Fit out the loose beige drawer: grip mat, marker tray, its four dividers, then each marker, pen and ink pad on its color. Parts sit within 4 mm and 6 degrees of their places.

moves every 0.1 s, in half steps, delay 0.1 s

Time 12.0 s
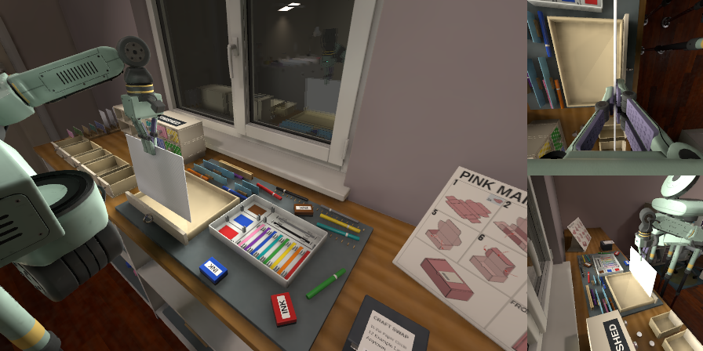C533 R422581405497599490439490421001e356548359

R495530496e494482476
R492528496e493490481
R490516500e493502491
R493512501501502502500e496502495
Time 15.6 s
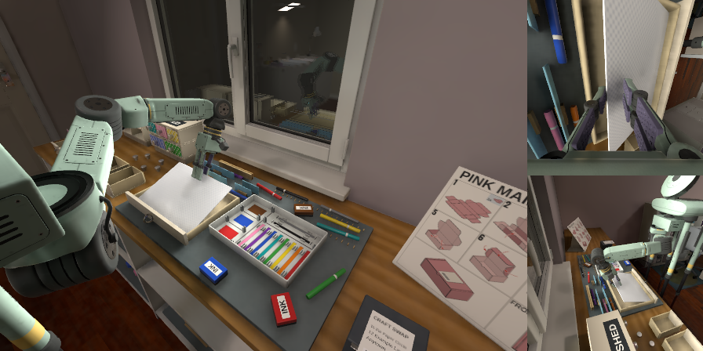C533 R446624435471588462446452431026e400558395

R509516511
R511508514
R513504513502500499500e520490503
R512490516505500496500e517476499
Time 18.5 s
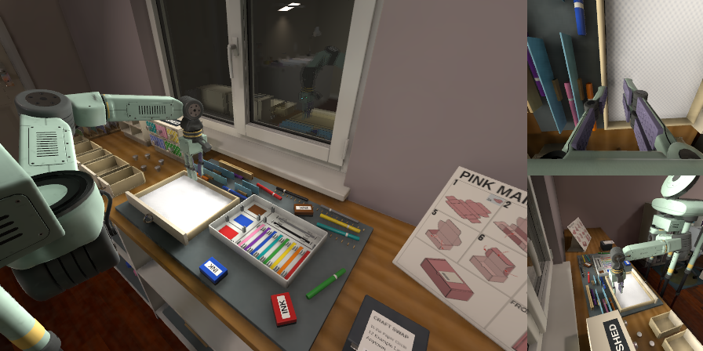C533 R439625443495600495439493421026e379551383

R536464465500530497500e496500498
R546476452502552499500
R553488444502564499500
R553496444500566497500
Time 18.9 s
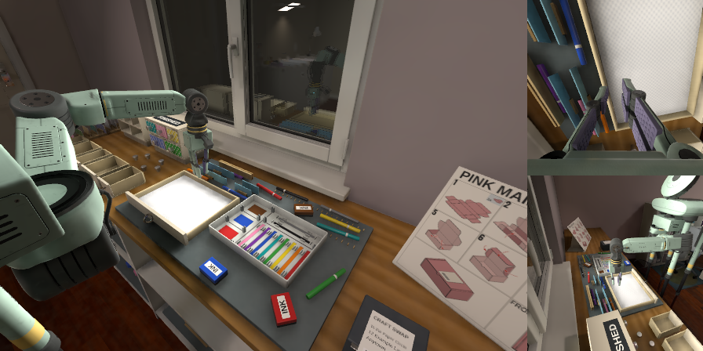C533 R449618433495600498417495445022e378551382

R553502444500566497500
R552506442500566497500
R550508444499564498500
R552508442498566497500
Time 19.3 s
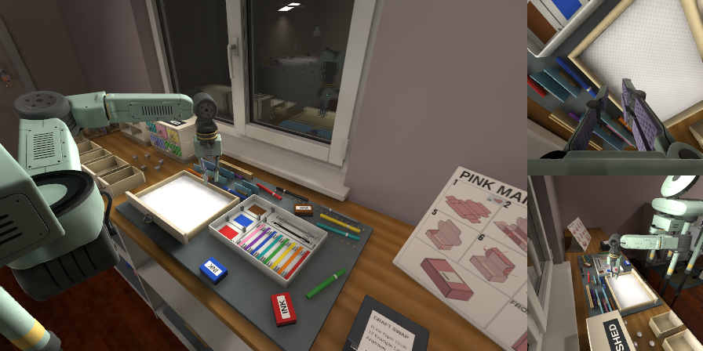C533 R458619422496600500401496484022e379552383

R553508441498568497500
R552510442499566496500
R550510444498566497500
R548510445498564497500
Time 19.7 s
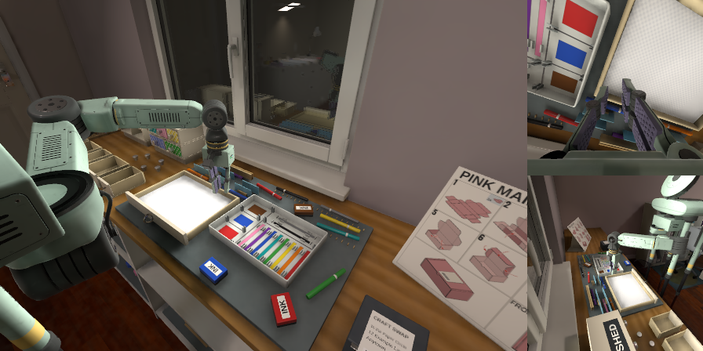C533 R471621409499600501408499538022e384556388

R545508450498554497500
R537506459499540498500
R522502476499522498500
hold
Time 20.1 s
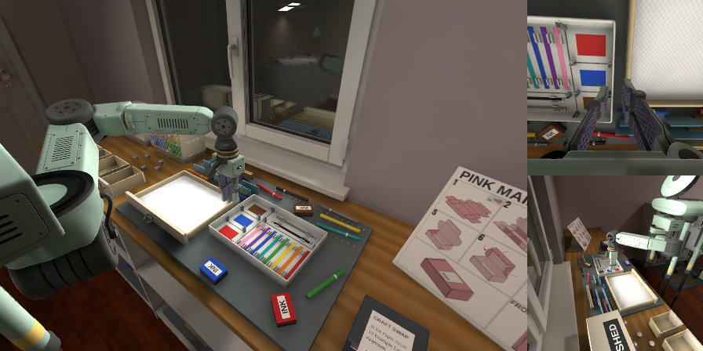C533 R478622401500600500423500563022e388558390

hold
hold
hold
R498520501
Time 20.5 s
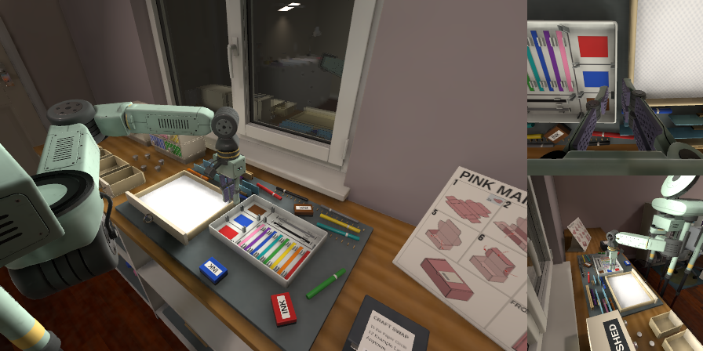C533 R478622400500600500423500564022e388558391

R498538501501500502500
R498546501
R500544503
R500536500
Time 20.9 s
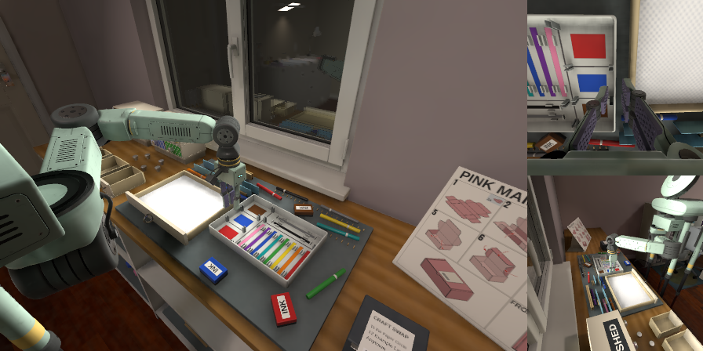C533 R478631401500600500423500564022e389562392

R500528500
R500518500
R500510500
hold
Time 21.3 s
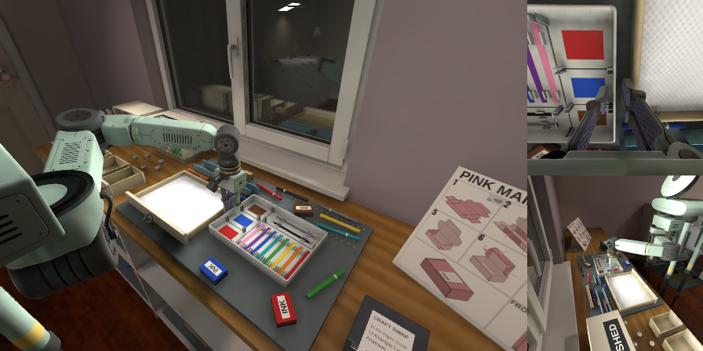C533 R478635401500600500423500564022e389564392

hold
R500498500500500500478
hold
hold
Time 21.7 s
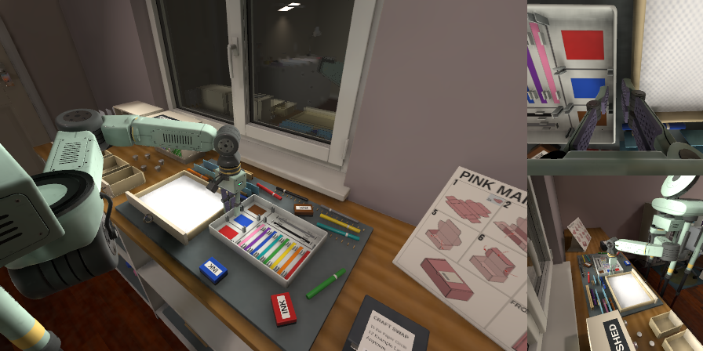C533 R478635401500600500423500564015e389564392

hold
hold
hold
hold
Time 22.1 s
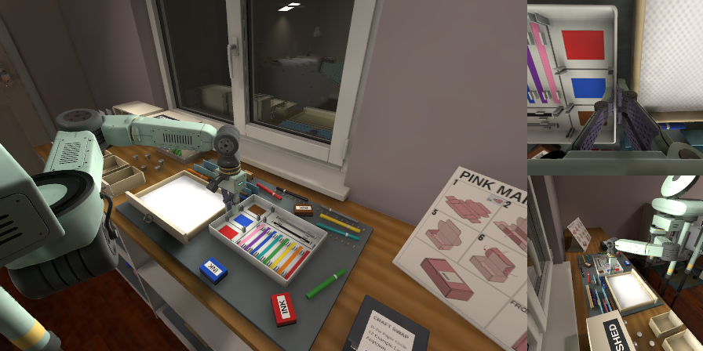C533 R478635401500600500423500564003e389564392

hold
hold
hold
hold
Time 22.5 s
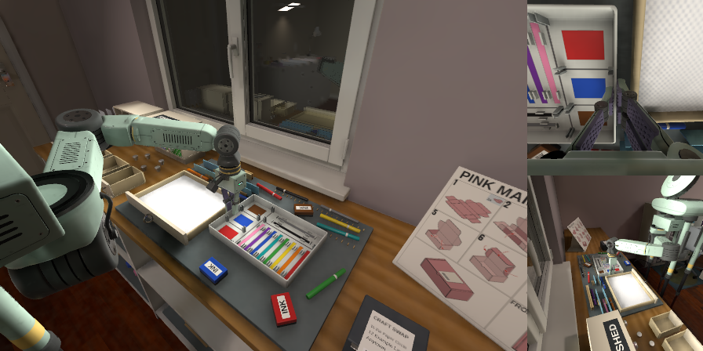C533 R478635401500600500423500564003e389564392

hold
R500474500
R500450500
R496440498500496500500
R493448498497488500500
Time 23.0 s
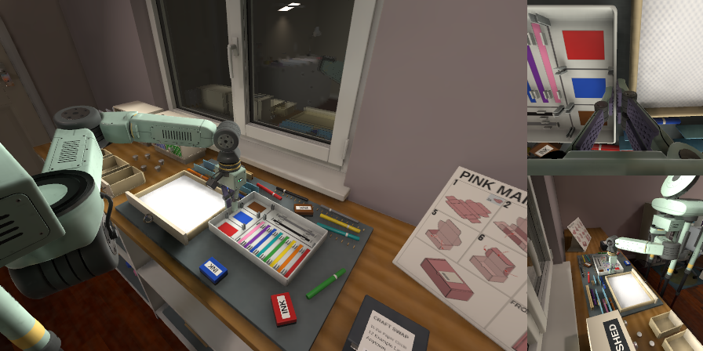C533 R478630401499600501423498564003e389561392

R493464498496468498500
R494482499498452497500
R494488499499444498500
R493490498497444500500e494478489
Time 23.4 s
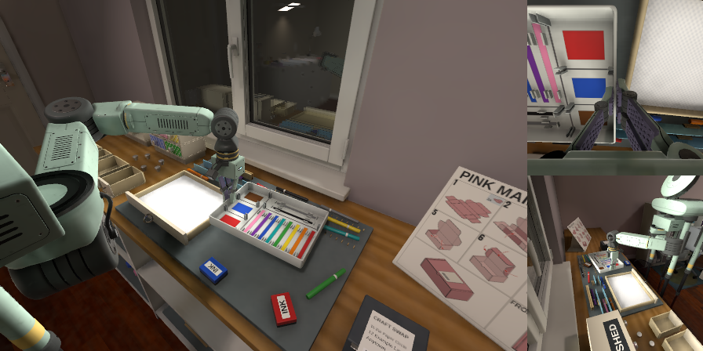C533 R477623400499600500411499546003e388556390

R495490496496444498500e491480489
R493490498496444495500e490482487
R493490498496444495500
R493490498498444497500e488504494
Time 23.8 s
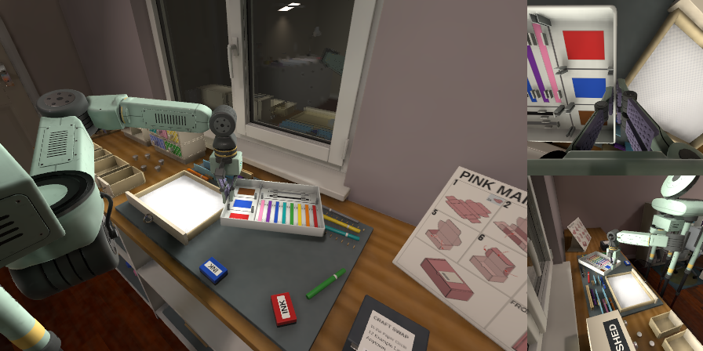C533 R475621400498600499400498506003e387551388

R493490498498446497500e486520498
R493492498498446497500e484512495
R490492497498442497500e486494488
R492492496499442496500e487490487
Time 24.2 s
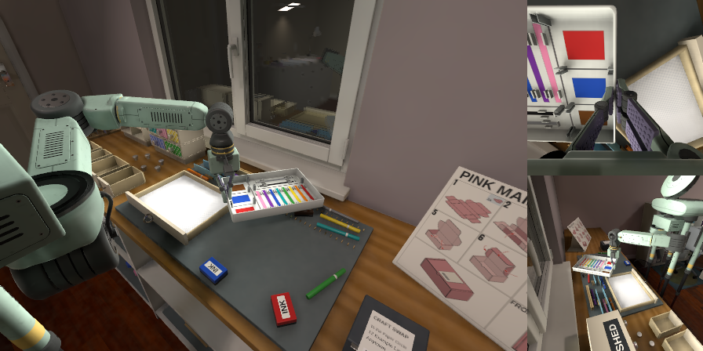C533 R474619399499600497406498465003e385552387

R492492496499446496500e482514493
R490492497499446496500e481520495
R490492497500444497500e485504491
R490492497502444496500
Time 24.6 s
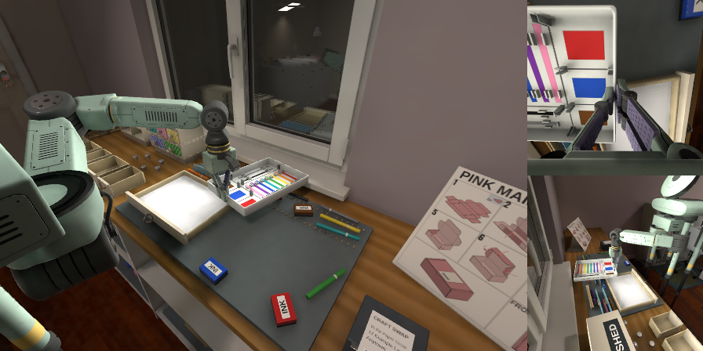C533 R472618399502600496429498429003e382553385

R490494497502442496500
R490496497500442497500e487510493
R490494497500444497500e485516494
R490496497502446496500e486500488
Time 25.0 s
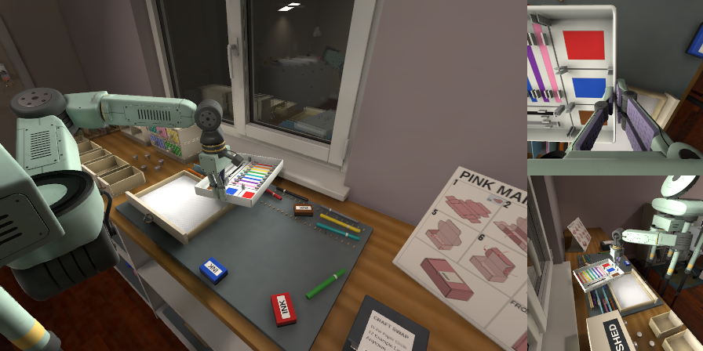C533 R470617398504600497471498404003e378552383

R490494497503444498500e489482483
R490496497503444498500e486500488
R490496497503444498500e485516494
R489498496502444499500e488504491
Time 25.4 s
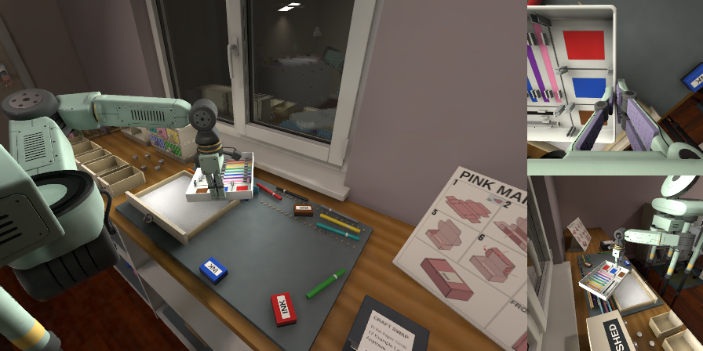C533 R468616398506600499507498400003e376551381

R488498497502444499500
R489498499503444498500
R490500497504444499500e491508495
R489502496503446500500e492514499
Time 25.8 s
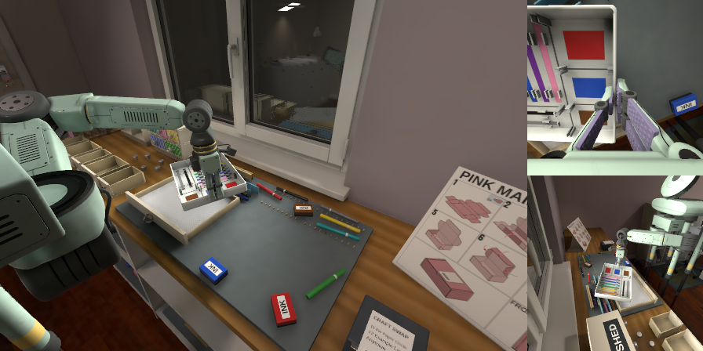C533 R465616397507600502553498415003e372551378

R490504497503450500500
R488504497503458500500
R490504497503476500500
hold
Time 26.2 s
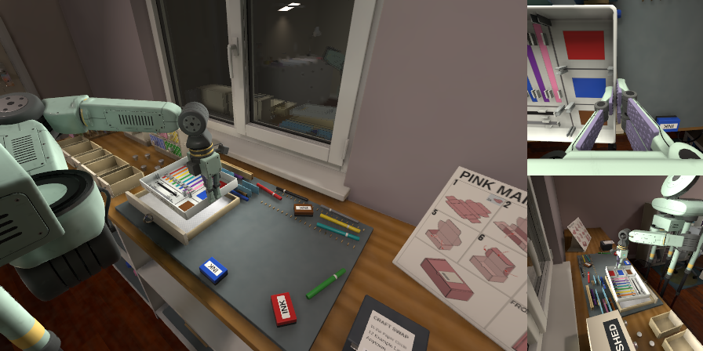C533 R463617396507600504577497436003e370551376

R500498500501500504500
hold
hold
R497514500501498502500
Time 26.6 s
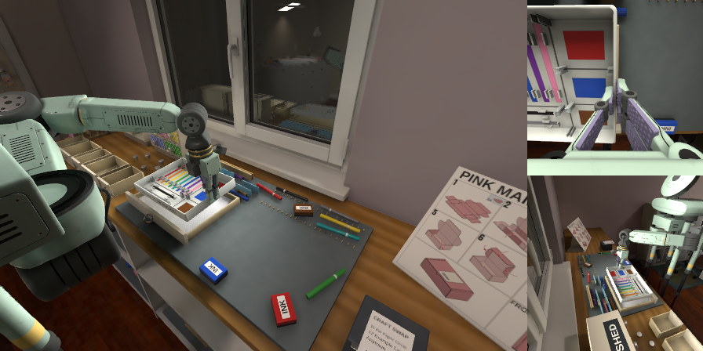C533 R463618396506600504579498438003e371550376

R496528501
R494530499
R494522499
R489512499
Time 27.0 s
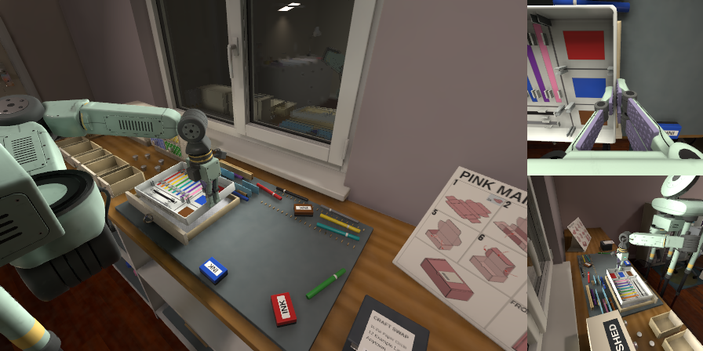C533 R462622396507600504579497439003e370553377

R486508498
R490506500499500506500
R497510502496500508500
R500512503495498509500
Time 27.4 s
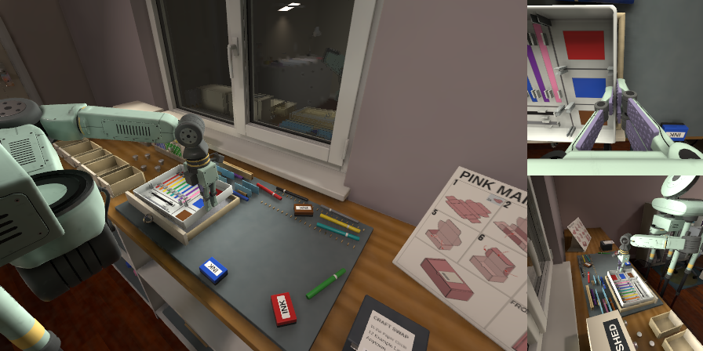C533 R460625396506600503579497439003e369554376

R500512503496500508500
R501512502501500507500
R501514502
R503514500504498505500
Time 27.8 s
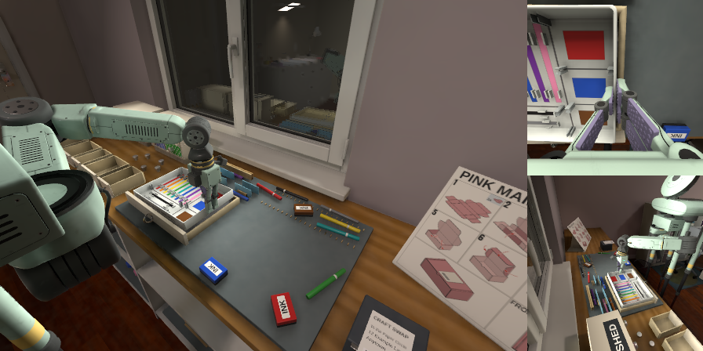C533 R461628396501600500579499439003e372554379

R504514499504498505500
R504514499505500506500
R504512499
hold
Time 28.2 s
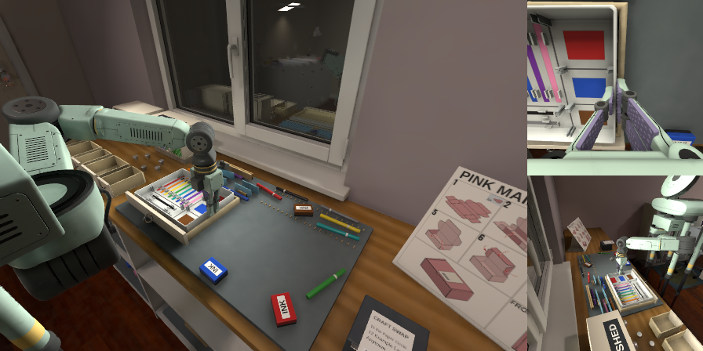C533 R462631396499600502579502439003e374554381

R500504500500500500510
hold
hold
hold
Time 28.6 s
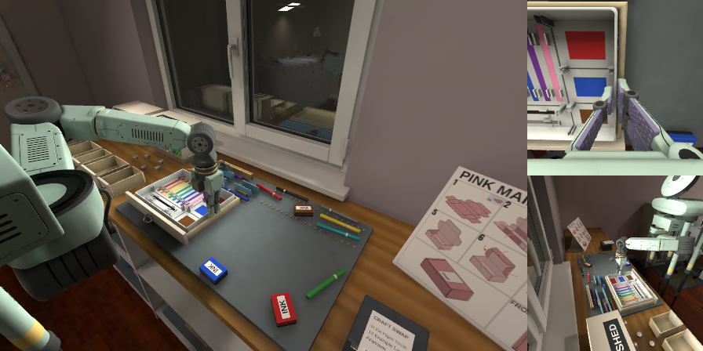C533 R461632396499600502579502439012e375554381

hold
hold
hold
R502488499
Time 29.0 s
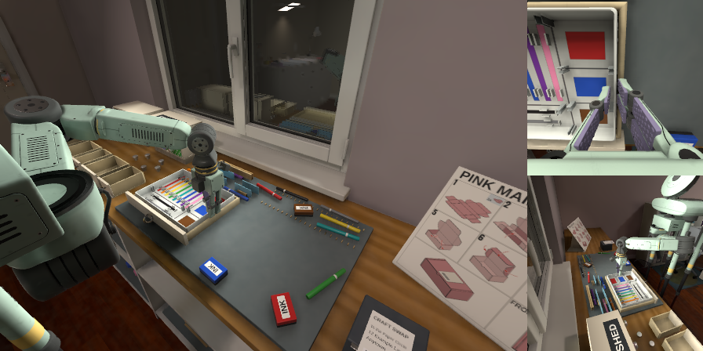C533 R462632396499600502579502439014e375554381

R500470500
R497454512500496500500
R493450531500490500504
R486454557500470500500e496506498
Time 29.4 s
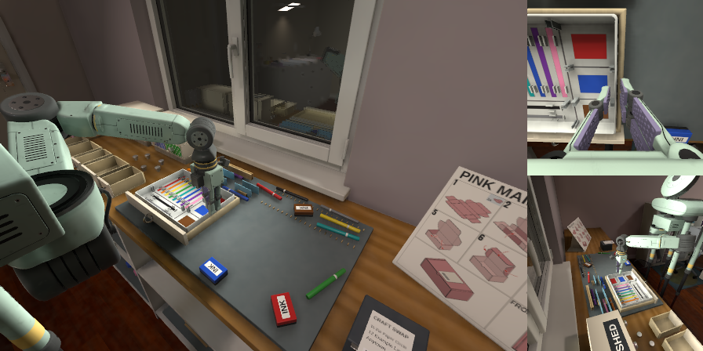C533 R462626397499600502580502440016e374551380

R480464576500450500500e496522505
R476476587499438498500e502514506
R477484588499434498500e509498505
R476488590500434500500
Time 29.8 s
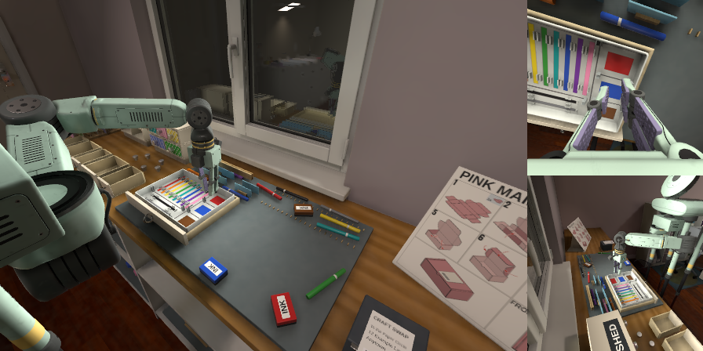C533 R458618411499600501594502467020e374553380

R476494590500434500500
R475496592502434499500
R477498591503436500500
R475498592503434500500
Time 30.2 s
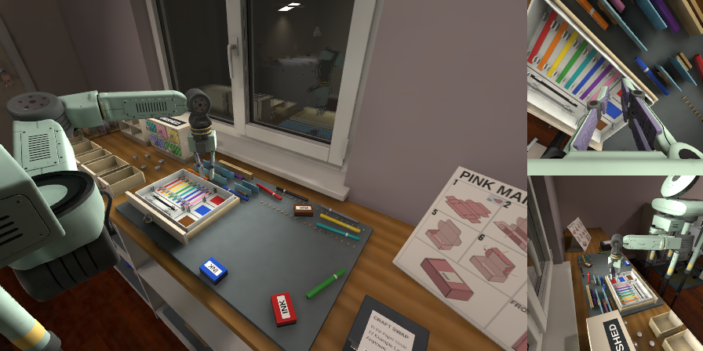C533 R453616430499600499599501515020e377552382

R475500592502434499500
R475502592502434499500
R477502591503436500500
R482502577503448500500
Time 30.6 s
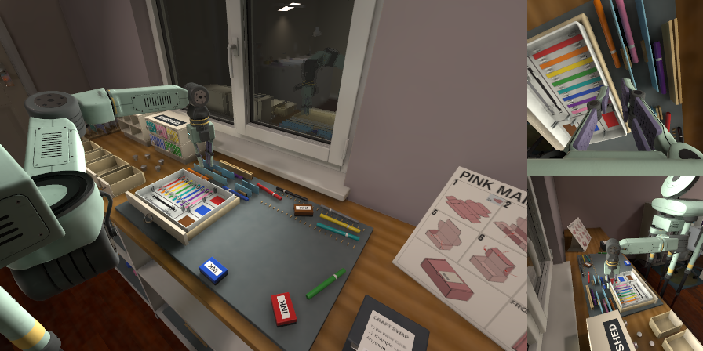C533 R447616449500600499581501558020e383553386

R485502559503462500500
R492502532503480500500
hold
hold
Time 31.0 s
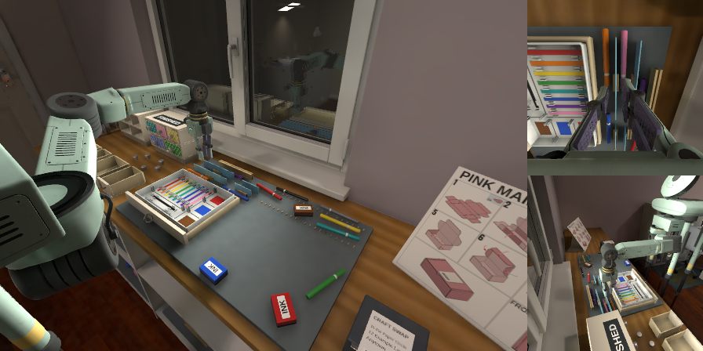C533 R444616462500600500561500580020e389554390

hold
R508524494
R514546489
R517562489500502500500
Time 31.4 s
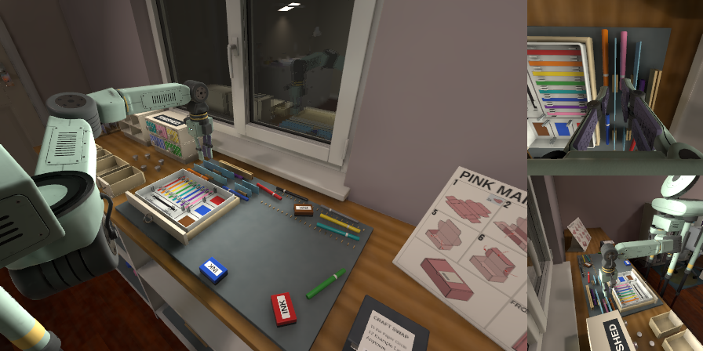C533 R445620461500600500561500579020e389556390

R515560491
R509554493
R503542498
R500526500
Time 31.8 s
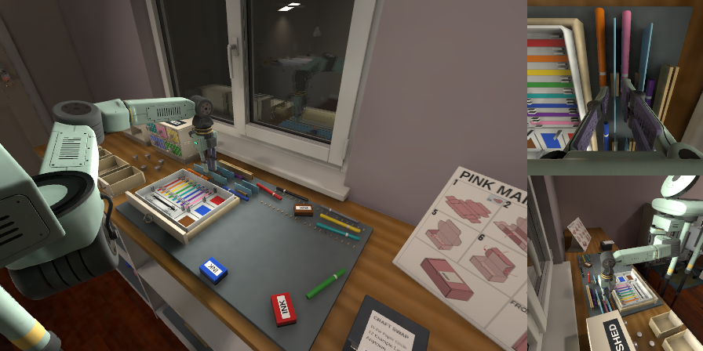C533 R448631459500600500561500579020e389560392

R500514500
hold
hold
R500500500500500500480
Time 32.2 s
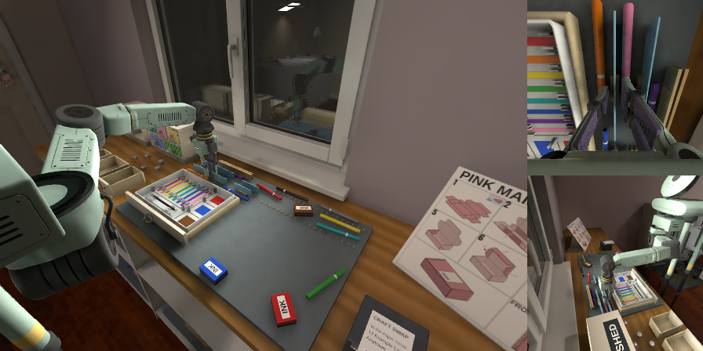C533 R448634459500600500561500579020e389561392

hold
hold
hold
hold
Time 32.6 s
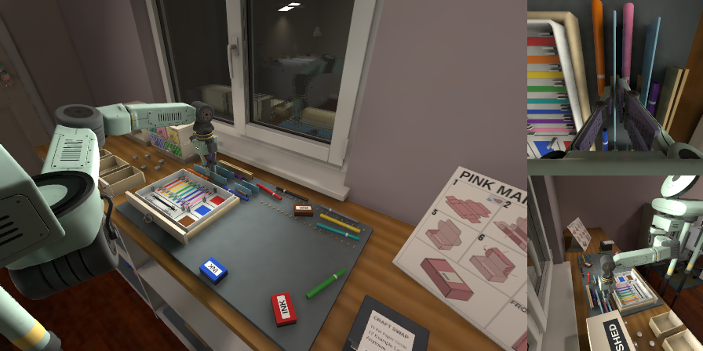C533 R448634459500600500561500579004e389561392

hold
hold
hold
hold
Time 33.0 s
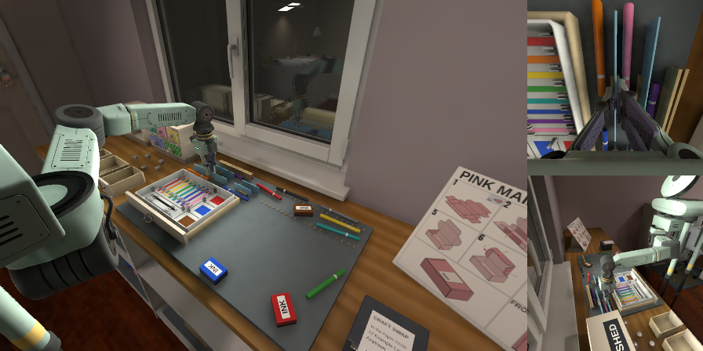C533 R448634459500600500561500579002e389561392

hold
hold
hold
R500482500
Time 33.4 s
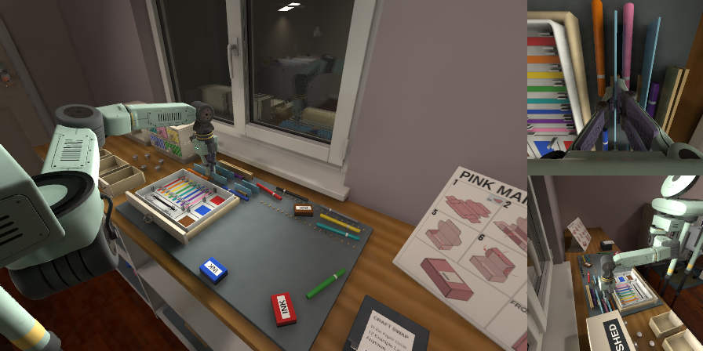C533 R448634459500600500561500579002e389561392

R499464498
R499450488500502500500
R499448476500508500500
R497454460500528500500
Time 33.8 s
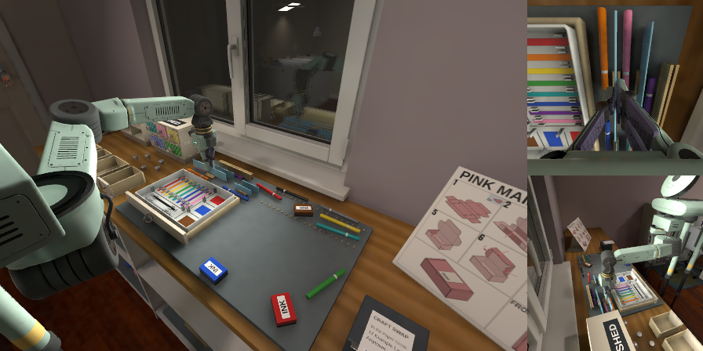C533 R447625457500600501563500577002e387556390

R496466445501550502500
R495478438501562502500
R494486436500564503500e459496473
R495490435500564503500
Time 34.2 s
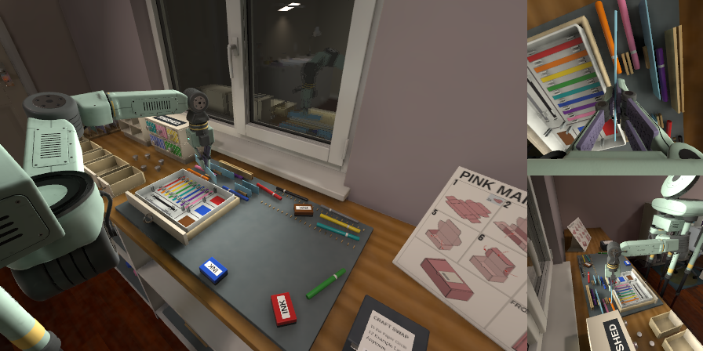C533 R446620445499600502589500546002e379553384

R494492434501566502500
R495496435500566500500
R494498434500566500500
R496500432500564500500
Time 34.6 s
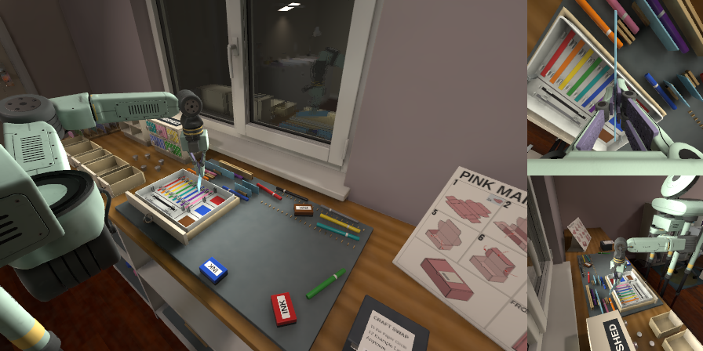C533 R445618433500600504600500506002e373552379

R496500432502564499500
R496502432502564499500
R495502435500564500500
R496502442500554500500
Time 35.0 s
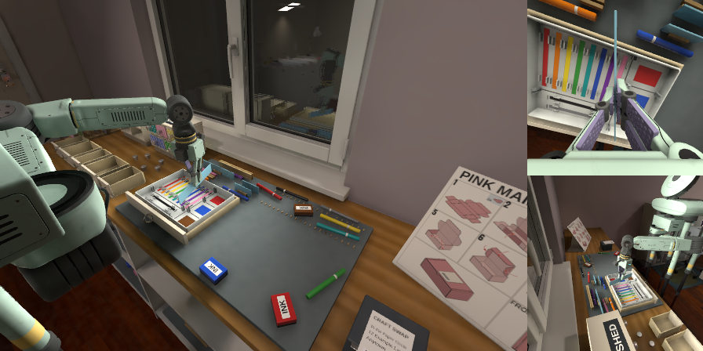C533 R444619418502600506592500460002e365554372

R496502452500540500500
R498502471500522500500
hold
R500500500
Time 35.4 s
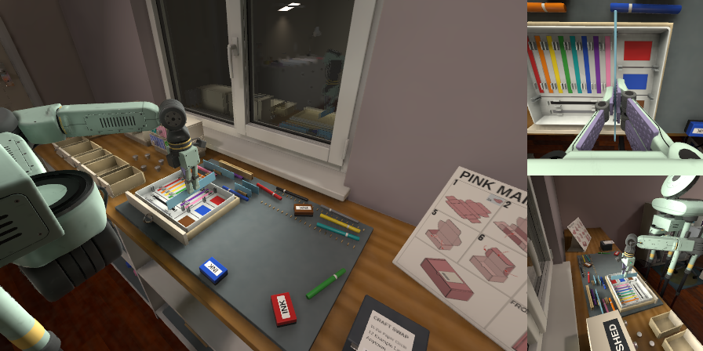C533 R444619410504600505579501439002e360556368

hold
hold
hold
R500514500499500498500
R497526500
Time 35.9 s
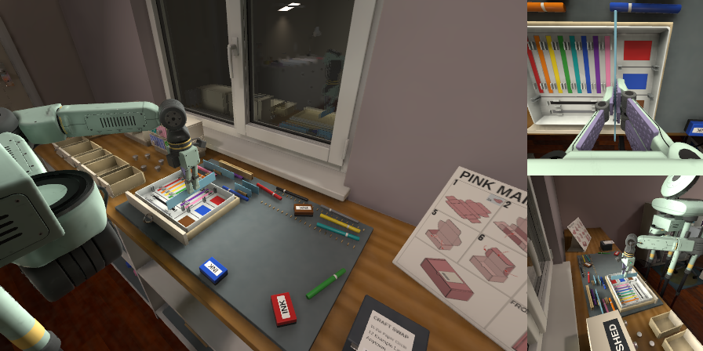C533 R444619410504600505579500439002e360556368

R495526496
R495516494
R496508495498500501500
R498506497497500502500
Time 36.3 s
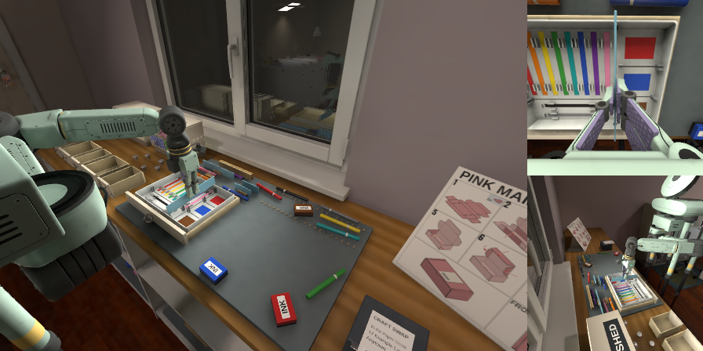C533 R443624409504600504579499439002e359559368

R500506500494500505500
R500508500492500506500
R501510502
R503514500
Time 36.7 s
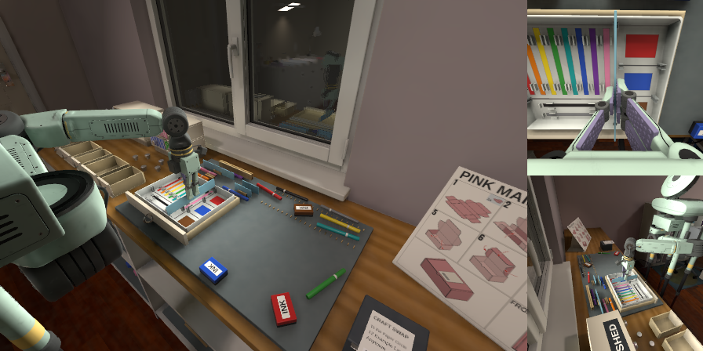C533 R443625410501600501579499439002e361558370

R501520502
R500522500
R500516500
hold
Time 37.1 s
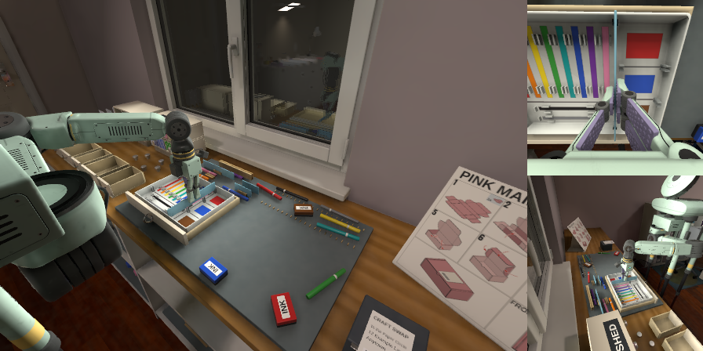C533 R443629410501600500579499439002e361560371

hold
hold
R500504500
R500510500
R500514500
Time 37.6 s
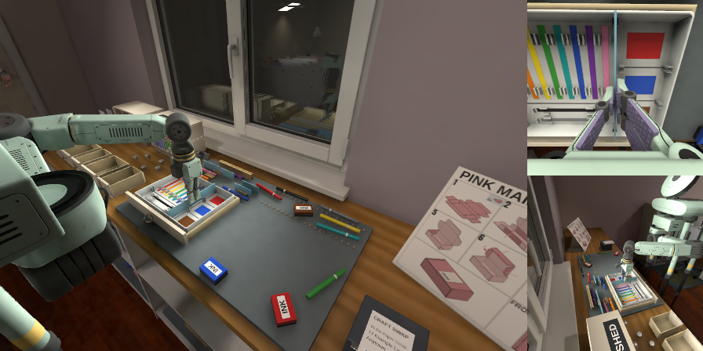C533 R443629410501600500579499439002e361560371

R500512500
R500508500
R500504500500500500500
hold
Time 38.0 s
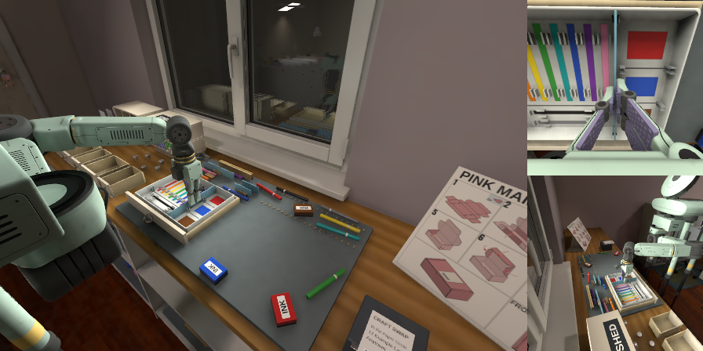C533 R443631410501600500579499439002e361561372

hold
R500502500
R500502500500500500510
R500502500500500500507
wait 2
R501496502
